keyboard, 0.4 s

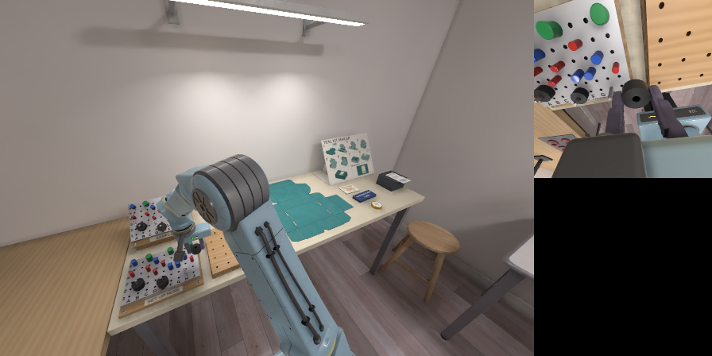R -266 526 414, 0 100 1, 91 0 42, 33. Camera 610, 0 50 87, 100 0 0

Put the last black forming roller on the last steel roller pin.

> a27 f13 s45 x33
